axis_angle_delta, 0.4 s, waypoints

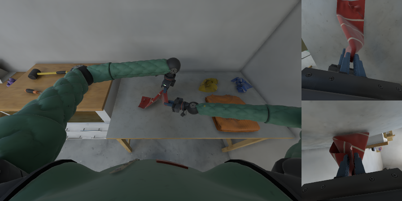R 606 -127 899, 47 81 -34, -87 50 -1, 15. L 632 -109 1013, 4 7 -100, 88 -47 0, 11. Base. Head 0 53. Camera 138 -5 1553, 60 0 -80, 0 -100 0

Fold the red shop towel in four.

right position: 0.0 0.0 -0.1; rotation: 0.15 0.99 -0.03 0.3; gripper: 1.1
left position: 0.1 0.0 0.0; rotation: -0.06 -0.13 0.99 0.5; gripper: 0.6
base: 0.0 0.0 0.0
head: -0.1 0.0
